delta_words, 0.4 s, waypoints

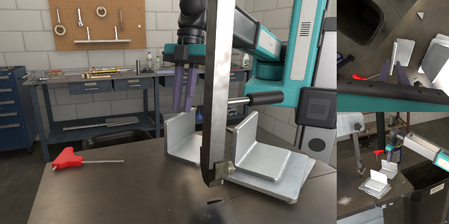R 35 192 610, -12 98 -17, 82 0 -57, 23. Camera 1311, 0 32 95, 100 1 0

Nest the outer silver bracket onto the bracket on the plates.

R down 22 near 1 tipaway 0
